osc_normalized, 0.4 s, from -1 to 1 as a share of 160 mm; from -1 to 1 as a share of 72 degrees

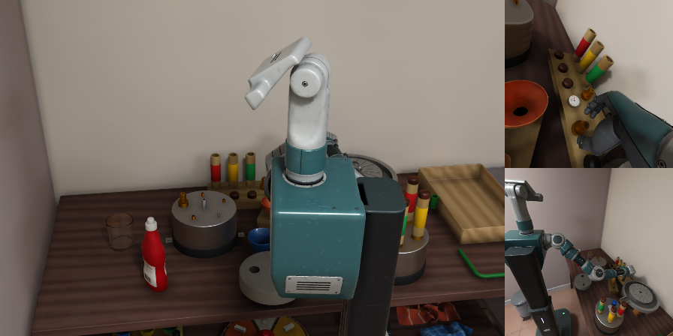R 34 -779 893, 0 1 -100, 77 -64 0, 41, tips 15 19 125, 24 75 125, 6 75 125, -10 40 66, -21 39 60. Base. Camera 127 1001 2010, 1 -86 -51, -100 -2 1

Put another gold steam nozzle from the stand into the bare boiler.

[0.004, -0.001, -0.137, -0.004, -0.002, -0.007, 0.33, 0.000, 0.041, 0.003, -0.004, -0.032, 0.001, 0.000, -0.036, 0.001, 0.000, 0.000, 0.000, 0.000, 0.000, 0.000, 0.000, 0.000, 0.000]
